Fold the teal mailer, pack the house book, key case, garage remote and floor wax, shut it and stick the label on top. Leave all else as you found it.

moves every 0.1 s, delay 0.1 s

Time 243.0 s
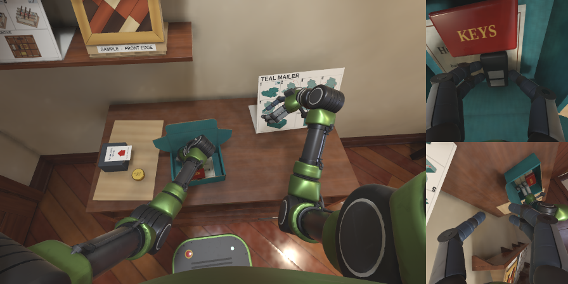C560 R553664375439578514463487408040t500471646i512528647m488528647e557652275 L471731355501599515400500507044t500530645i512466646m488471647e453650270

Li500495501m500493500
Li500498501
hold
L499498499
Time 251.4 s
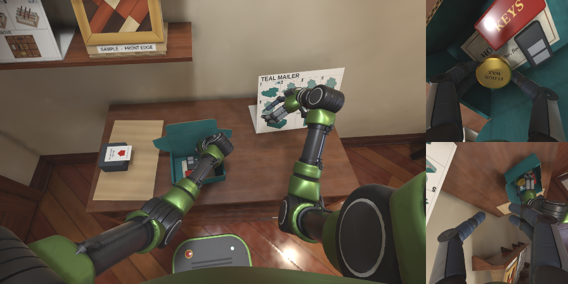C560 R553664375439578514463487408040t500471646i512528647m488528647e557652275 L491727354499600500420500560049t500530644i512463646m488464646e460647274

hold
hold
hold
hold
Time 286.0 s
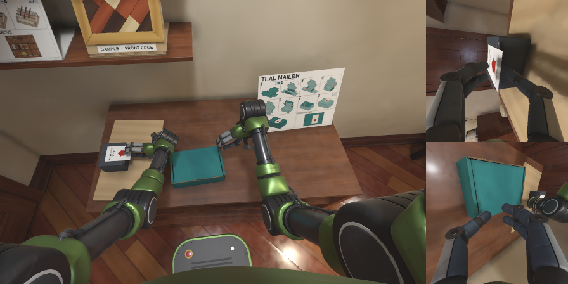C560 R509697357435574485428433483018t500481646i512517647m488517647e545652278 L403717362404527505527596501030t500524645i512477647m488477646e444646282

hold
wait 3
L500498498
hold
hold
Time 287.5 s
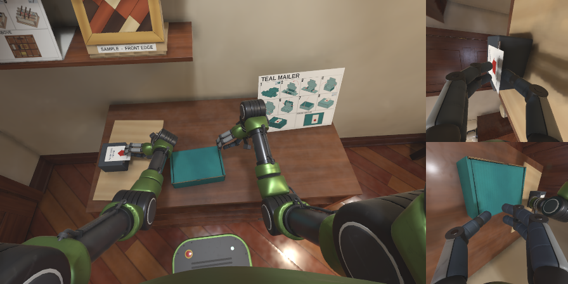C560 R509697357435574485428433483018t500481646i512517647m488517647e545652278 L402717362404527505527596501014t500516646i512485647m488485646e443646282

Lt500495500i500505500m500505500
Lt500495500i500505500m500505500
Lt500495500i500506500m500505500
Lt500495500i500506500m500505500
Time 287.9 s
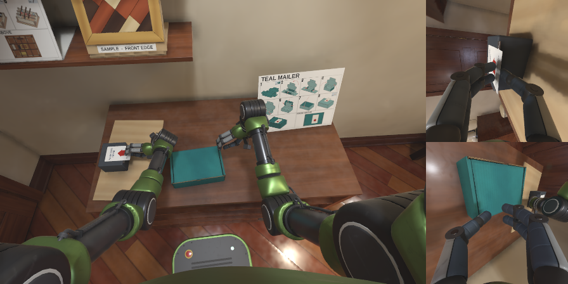C560 R509697357435574485428433483018t500481646i512517647m488517647e545652278 L402717362404527505527596501003t500510646i512490647m488490647e443646282

Lt500496500m500505500
Lt500496498i500504498m500503498
Lt500491495i500507496m500506496
L500498499t500487493i500510495m500509495
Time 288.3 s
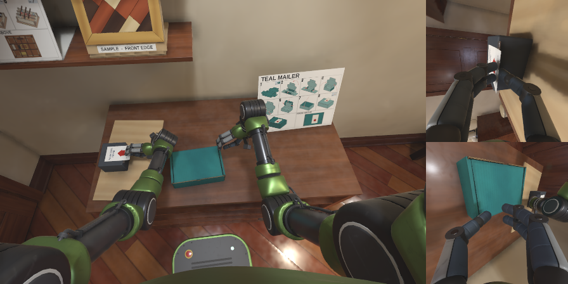C560 R509697357435574485428433483018t500481646i512517647m488517647e545652278 L402717362404527505527596501000t500508646i512493647m488492647e443646282

L501493499t500488494
L503487499m500510496
L505480499i500510495
L507475499
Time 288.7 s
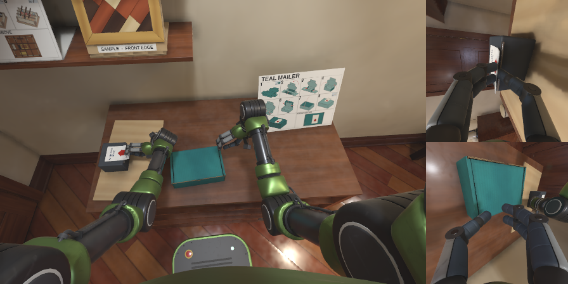C560 R509697357435574485428433483018t500481646i512517647m488517647e546652277 L402715362404527505528596501000t500506645i512493647m488493646e443647281

L509470499
L510467499
L512464500
L513463500
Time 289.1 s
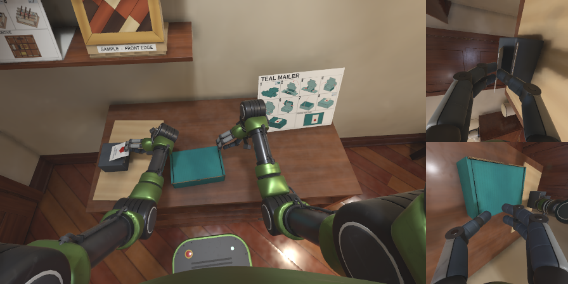C560 R509697357435574485428433483018t500481646i512517647m488517647e545652278 L405705362404528505528596501000t500506644i512494646m488493646e443649277

L510473499
L506484499
hold
hold
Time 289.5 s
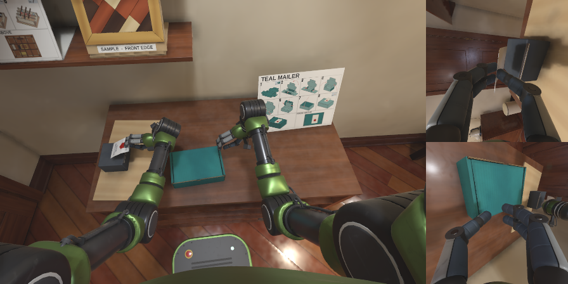C560 R509697357435574485428433483018t500481646i512517647m488517647e545652278 L408697362404528505528596501000t500506644i512494646m488493646e444649275

hold
hold
L521499492500512498500
L543498486500525495500
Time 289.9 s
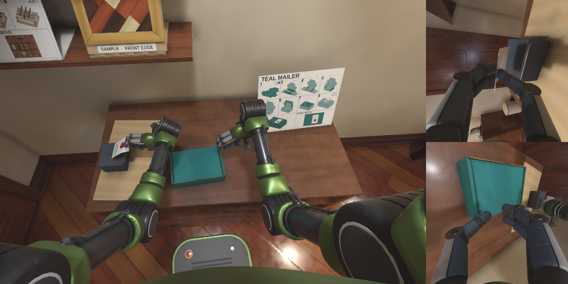C560 R509697357435574485428433483018t500481646i512517647m488517647e545652278 L408697362404527505527596501000t500506644i512494646m488493646e444649275

L561497479500535493500
L565495477499539493500
L566495477498540494500
L565496479497540494500
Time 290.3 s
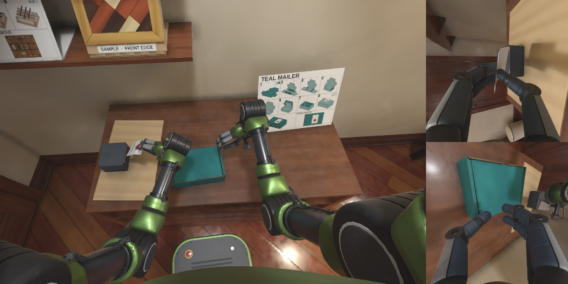C560 R509697358435574485428433483018t500481646i512517647m488517647e545652278 L430696356418535544533593486000t500506644i512494646m488493646e443655252

L565497480496540494500
L565497480496540494500
L565497480495540495500
L565497480495539495500
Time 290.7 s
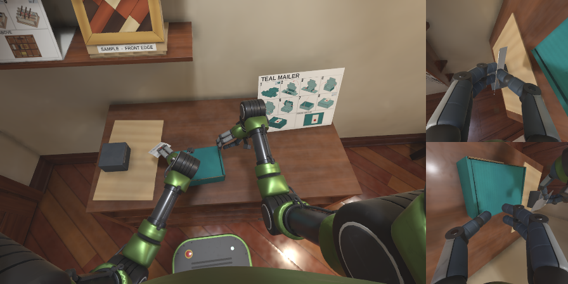C560 R509697358435574485428433483018t500481646i512517647m488517647e545652278 L449695350443542571529591470000t500506644i512494646m488493646e439656240

L564498481494539496500
L560500482493537496500
L552506485492532496500
R497500499 L541513489490526496500
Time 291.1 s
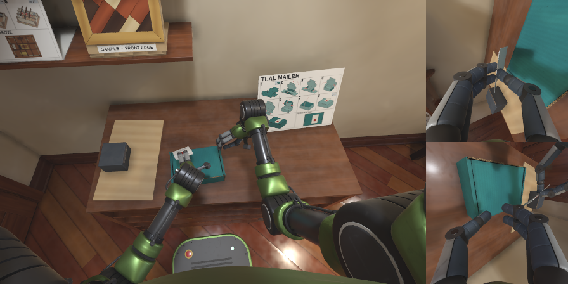C560 R509697358435574485428433483018t500481646i512517647m488517647e545652278 L471695344479550584516587453000t500506644i512494646m488493646e434655233

R482503499 L528521492488517497500
R464507498 L517525494485510497500
R449510498500501500500 L508526496482505497500
R444511498 L503525497479502496500
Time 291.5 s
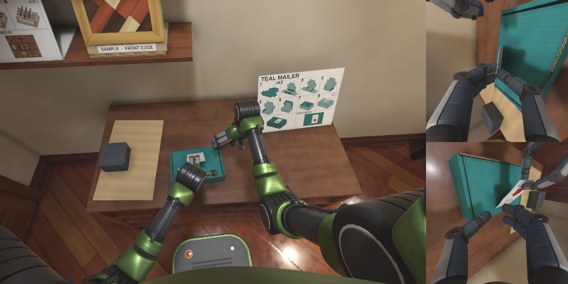C560 R502699358435574485428433483018t500481646i512517647m488517647e544652279 L480702341497562579509579439000t500506644i512494646m488493646e435655234

R444512498 L500523498478501496500
R447514498 L500520498479500496500
R455516498 L500513498485500497500
R465519498
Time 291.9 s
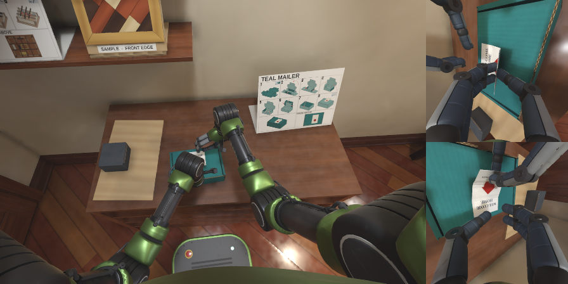C560 R484703358435575485427433483018t500481646i512517647m488517647e539650282 L481710340500579562511562422000t500506644i512494646m488493646e440656241

R478522498
R488524498 L500499499499500500500
R495523498
R499519499
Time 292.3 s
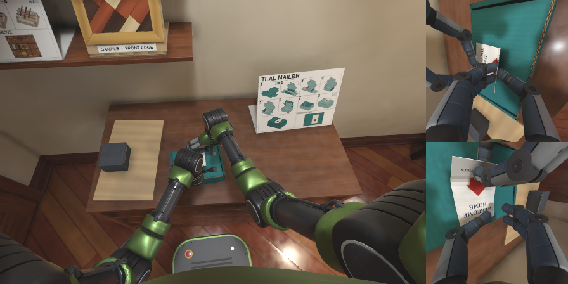C560 R477712358435574485427433483018t500481646i512517647m488517647e535648284 L481711340501581558511558419000t500506644i512494646m488493646e441656244

R500512499
hold
R500503499
hold
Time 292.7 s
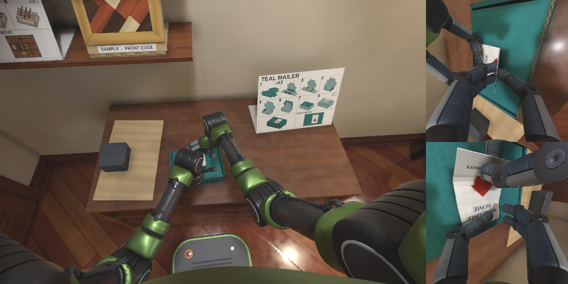C560 R476714358435574485427433483015t500485645i512517647m488517647e534648285 L481711340501581558511558419000t500506644i512494646m488493646e441656244

Rt500496501
Rt500495502
Rt500494502 Lt500495498i500505498m500505498
Rt500493502 Lt500499500i500501500m500501500
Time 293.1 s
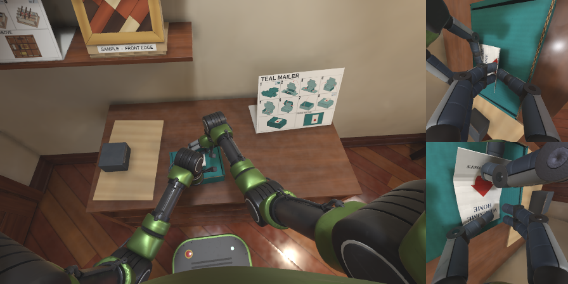C560 R476715358435575485427433483014t500485644i512517647m488517647e534648285 L481711340501581558511558419000t500506644i512494646m488493646e441656244

Rt500492502 Lt500502500i500498500m500498500
Lt500503500i500497500m500497500
Rt500491502 Lt500504500i500496500m500496500
Lt500509500i500492500m500492500
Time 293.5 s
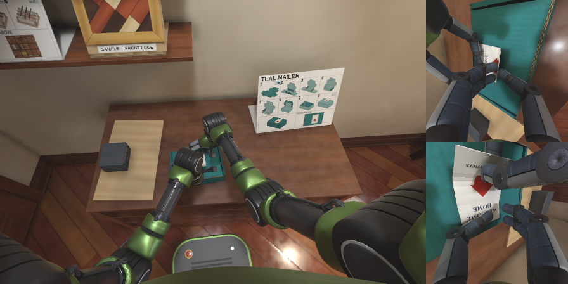C560 R476714358435575485427433483015t500485644i512517647m488517647e534648285 L481711340501581558511558419000t500508645i512491646m488491646e441656244

Rt500491503 Lt500519500i500484500m500484500
Rt500490503 Lt500524500i500483500m500484500
Lt500521499
Rt500490503 L501500498t500516499
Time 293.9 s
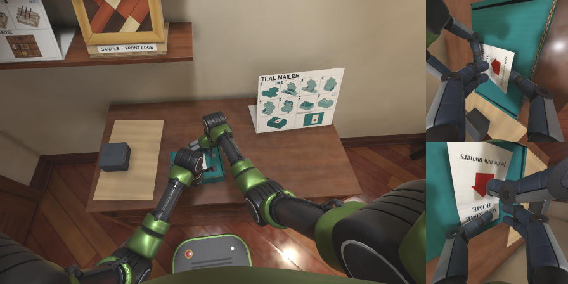C560 R476714358435575485427433483016t500484644i512517647m488517647e534648285 L481711341501581558511558419035t500528645i512476647m488476646e441656245

Rt500489504
Lt500506500m500499500
Lt500494501
Rt500489503 Lt500490501
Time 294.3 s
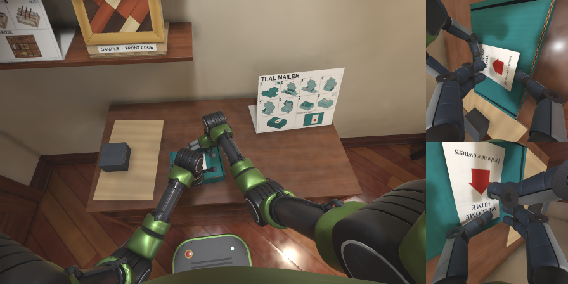C560 R476714358435574486427433483017t500483645i512517647m488517647e534648285 L481711340501581558511558419050t500539644i512472647m488473646e441656245

Rt500488503
hold
hold
hold
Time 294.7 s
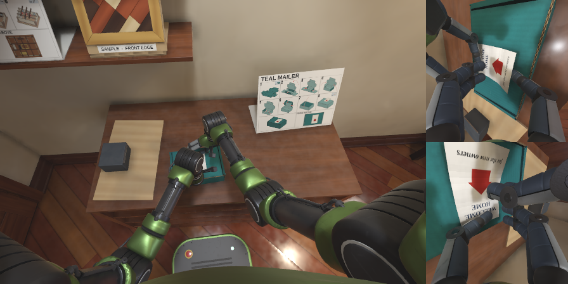C560 R476714358435574485427433483017t500483645i512517647m488517647e534648285 L481711340501581558511558419041t500530645i512472647m488472646e441656245

Rt500487503 L499495495
L497486488
L492478480502500500500
Rt500486503 L483472474503500500500
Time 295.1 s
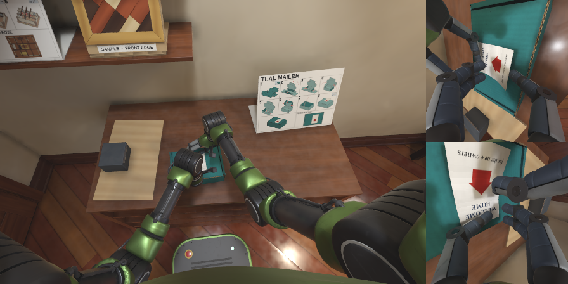C560 R476714358435574485428433483017t500483645i512517647m488517647e534648285 L480709338501581558511558419040t500530645i512472647m488472646e440656243

L472471470504500501500
L461469468506500501500
R501503495 L454469466507500501500
R503503488t500486502 L450468465508500501500
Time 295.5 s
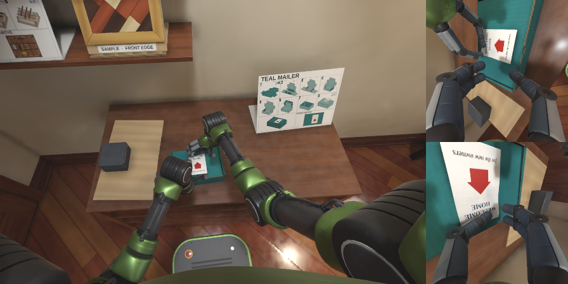C560 R476714358435574485428433483017t500483645i512517647m488517647e534648286 L471699329501578562511562422040t500530645i512472647m488472646e435655232

R504503481t500486502 L458473471507500501500
R505503476499500500500 L474483481
R505504474 L489492491502499501500
R505504474
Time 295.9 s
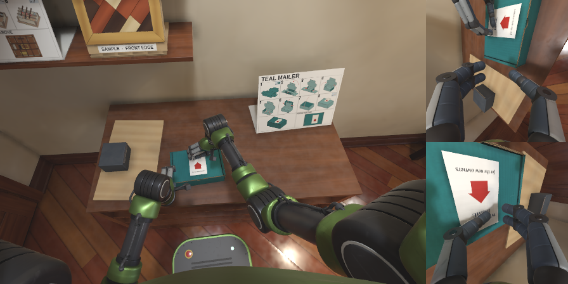C560 R477714354435574486428433483020t500480645i512517647m488517647e536650282 L458691321501574567510567426040t500530645i512472647m488472646e432652215

R505505474 L500500500
R505505474t500490503
R504505474
R504505474t500491503
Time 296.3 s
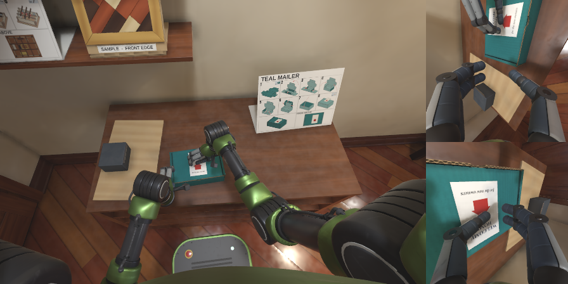C560 R478714346435574486428433483020t500480645i512517647m488517647e539653273 L457691321500574567511567427040t500530645i512472647m488472646e431651214

R504504474
R505504474t500491503
R507498479
R512486487
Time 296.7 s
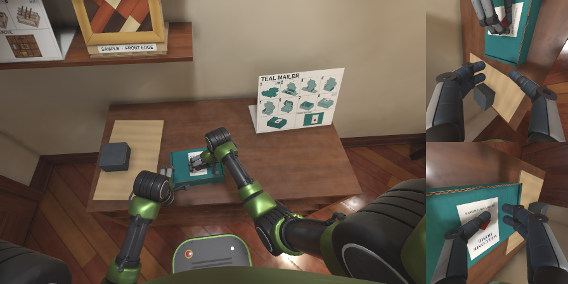C560 R479714339435574486428433483019t500480646i512517647m488517647e541654268 L457691321500574567511567427040t500530645i512472647m488472646e431651215

R521476497t500492502
R532469505t500496501
R543468510t500506498
R550469512t500508498
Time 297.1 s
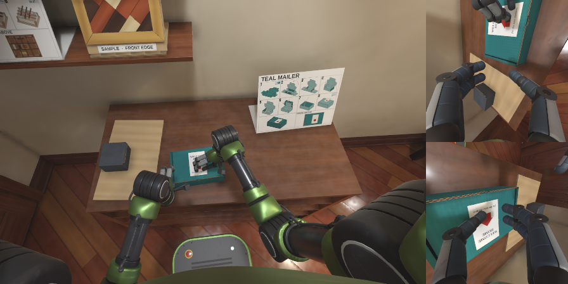C560 R486707338435574486428433484027t500473648i512517647m488517647e544655264 L458691321500574567511567426040t500530645i512472647m488472646e432651214

R554469513t500508498
R556470514
R557470514t500502499
R557471514
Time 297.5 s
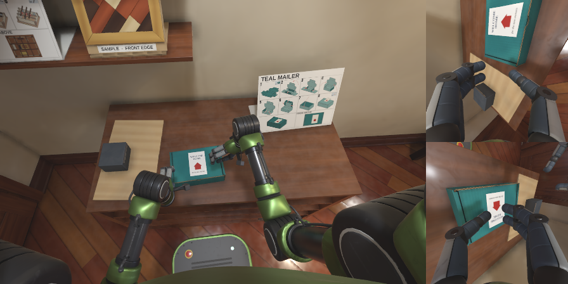C560 R504697343434574485428433484019t500481646i512517647m488517647e546655264 L457691321500574567511567427040t500530645i512472647m488472646e431651214

R547476511
R529484507
hold
R503498500
